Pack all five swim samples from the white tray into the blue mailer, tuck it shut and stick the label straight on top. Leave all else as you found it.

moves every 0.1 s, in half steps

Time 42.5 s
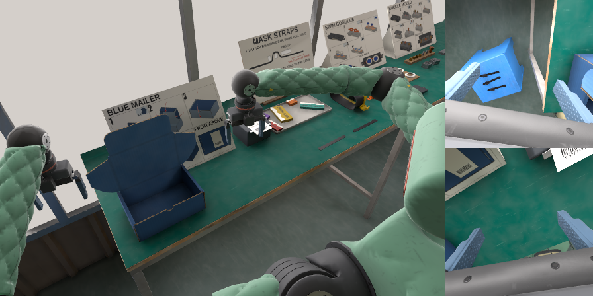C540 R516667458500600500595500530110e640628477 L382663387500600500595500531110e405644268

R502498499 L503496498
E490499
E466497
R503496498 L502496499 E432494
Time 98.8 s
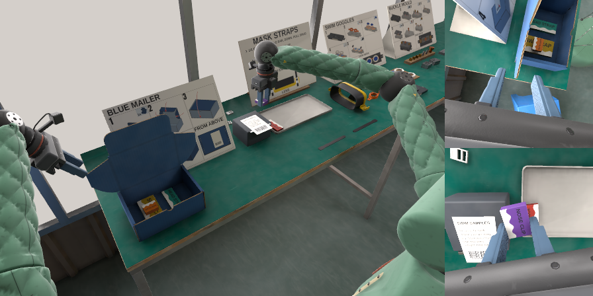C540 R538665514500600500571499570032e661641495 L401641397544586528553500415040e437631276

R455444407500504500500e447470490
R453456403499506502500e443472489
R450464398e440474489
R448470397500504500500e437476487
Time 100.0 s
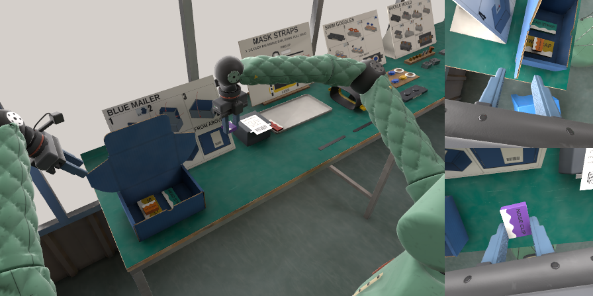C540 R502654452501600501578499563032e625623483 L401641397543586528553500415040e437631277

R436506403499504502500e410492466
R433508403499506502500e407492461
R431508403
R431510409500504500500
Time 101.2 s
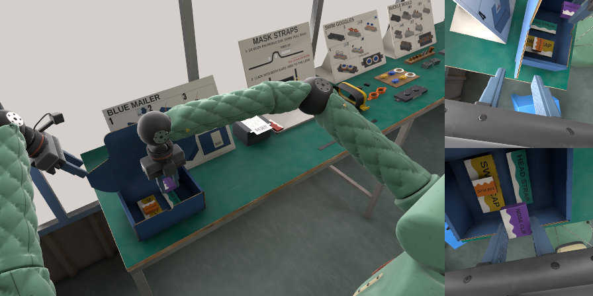C540 R455664396501600500583499555032e572620451 L401641397543586528553500415040e437631277

R433518436500504503500
R451512452
R476504476
R493500492502502501500
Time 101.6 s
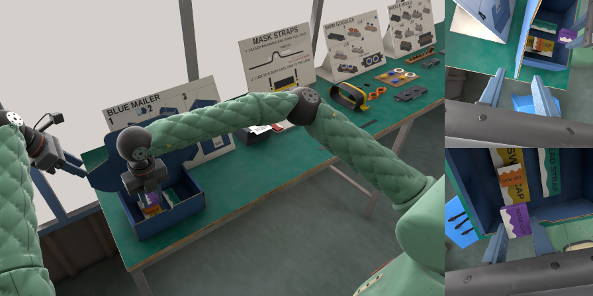C540 R446667388500600500584500554032e561623441 L401641397543586528553500415040e437631277

R502496501
R503496500500500500500
R502502501
R498532506
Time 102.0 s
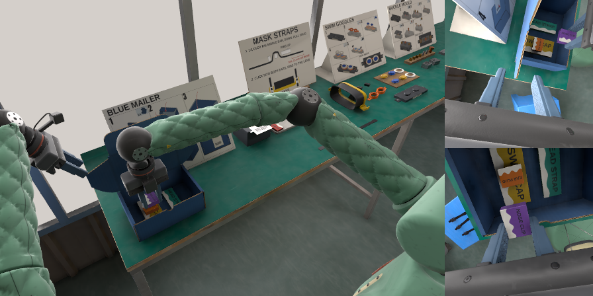C540 R445668388500600500585500553032e561623440 L401641397543586528553500415040e437631277

R494562511
R497578510500502500500e483546509
R499576504e484542508
R503564500e485538506
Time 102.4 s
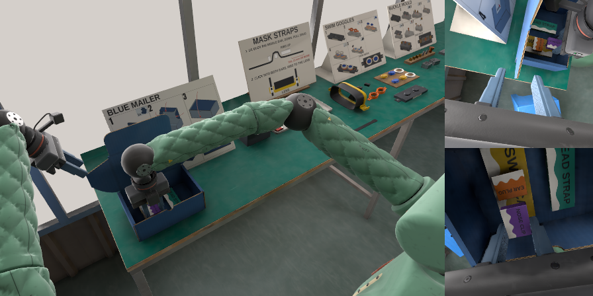C540 R444684390500600500585500553032e560629443 L401641397543586528553500415040e437631277

R504550498
R503532500
R502512501500500500510
R503502500
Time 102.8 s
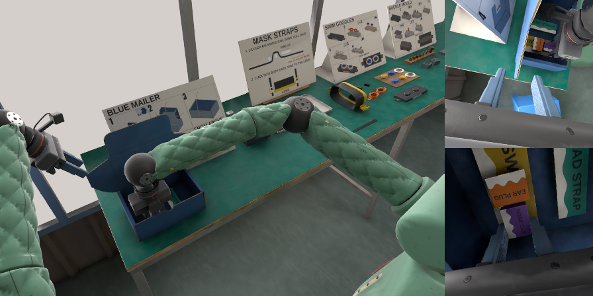C540 R444690390500600500585499553034e559633445 L401641397543586528553500415040e437631277

hold
hold
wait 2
R503472500
R504444498
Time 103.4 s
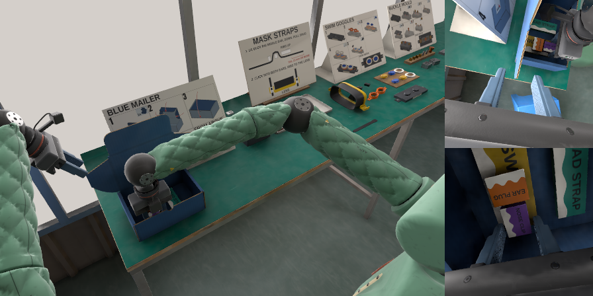C540 R444689390501600500585499553042e559632444 L401641397543586528553500415040e437631277

R508414499
R518402503499500502508
R546414523499504502500e530466513
R574440542500510500513e554470542
